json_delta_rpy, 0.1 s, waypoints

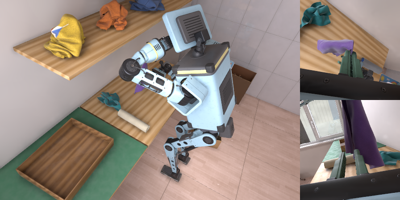R 407 2 181, 14 99 9, 99 -14 0, 21. L 411 61 384, 58 -14 -80, 23 -92 32, 2. Base. Camera -139 1115 1149, 31 -65 -69, -85 -51 10

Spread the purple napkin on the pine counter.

{"right": {"position": {"x": 0.0, "y": 12.2, "z": -0.8}, "rotation": {"roll": -0.1, "pitch": 0.0, "yaw": 0.0}}, "left": {"position": {"x": -0.3, "y": -0.1, "z": 0.5}, "rotation": {"roll": -0.3, "pitch": -0.1, "yaw": 0.4}, "grip": 0.01}, "base": {"forward": -0.5, "left": -0.3, "turn_left": 0.0}}
